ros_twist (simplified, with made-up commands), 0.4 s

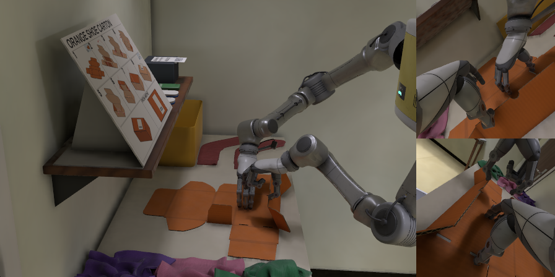R 537 -186 16, 2 2 -100, 15 99 2, 101, tips 9 -8 133, 25 108 135, 9 110 134, -11 109 131. L 522 -77 94, 23 -9 -97, -92 31 -25, 46, tips 12 -6 126, 16 -88 128, 7 -47 80, -10 -44 71. Base. Camera 673 1338 803, 0 -94 -35, -100 -1 1

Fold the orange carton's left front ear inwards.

right_twist: {linear: {x: 0.000, y: 0.000, z: 0.000}, angular: {x: 0.00, y: 0.00, z: 0.00}}
right_gripper: {position: 0.086}
right_thumb: {thumb_x: 0.000, thumb_y: 0.000, thumb_z: 0.000}
right_index: {index_x: 0.000, index_y: 0.000, index_z: 0.000}
right_middle: {middle_x: -0.006, middle_y: -0.003, middle_z: 0.003}
right_ring: {ring_x: 0.000, ring_y: 0.000, ring_z: 0.000}
left_twist: {linear: {x: -0.157, y: 0.115, z: 0.036}, angular: {x: 0.01, y: 0.01, z: 0.02}}
left_gripper: {position: 0.038}
left_thumb: {thumb_x: 0.004, thumb_y: -0.017, thumb_z: 0.001}
left_index: {index_x: 0.000, index_y: 0.000, index_z: 0.000}
left_middle: {middle_x: 0.000, middle_y: 0.000, middle_z: 0.000}
left_ring: {ring_x: 0.000, ring_y: 0.000, ring_z: 0.000}
cmd_vel: {linear: {x: 0.000, y: 0.000}, angular: {z: 0.000}}
